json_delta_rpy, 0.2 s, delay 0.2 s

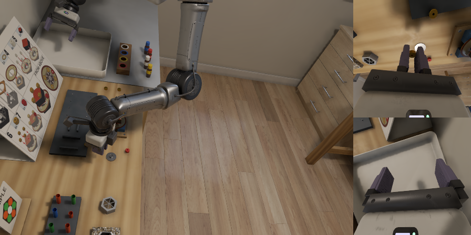R 145 -257 927, 72 12 -68, 33 -92 19, 94. L 479 236 878, 1 0 -100, -98 -18 -1, 15. Base. Camera 930 567 1657, -68 -18 -71, -47 85 23

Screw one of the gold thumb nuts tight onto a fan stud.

{"left": {"position": {"x": -44.0, "y": -11.6, "z": 4.9}, "rotation": {"roll": 0.0, "pitch": -0.2, "yaw": 7.3}, "grip": 0.11}}
